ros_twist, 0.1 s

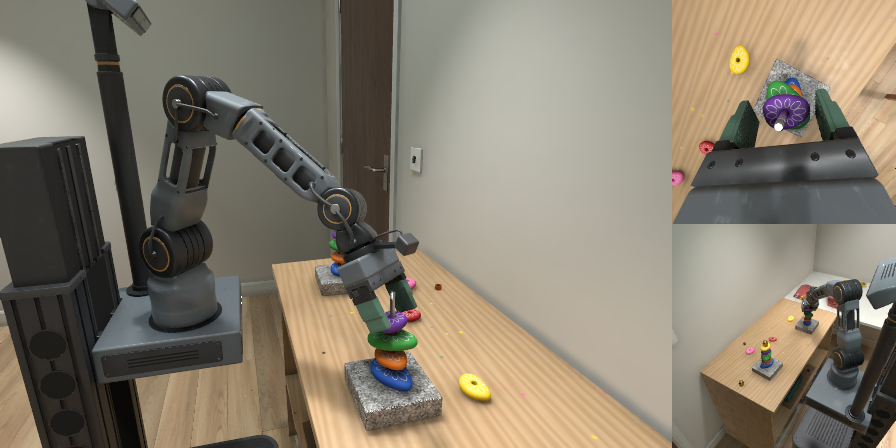R 430 -335 964, 32 -42 -85, -79 -61 0, 71. Base. Camera 214 -891 1294, 21 93 -29, 97 -23 -2

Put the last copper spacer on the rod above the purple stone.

twist: {linear: {x: -0.002, y: 0.213, z: 0.011}, angular: {x: 0.00, y: 0.00, z: 0.00}}
gripper: {position: 0.071}
cmd_vel: {linear: {x: 0.000, y: 0.000}, angular: {z: 0.00}}
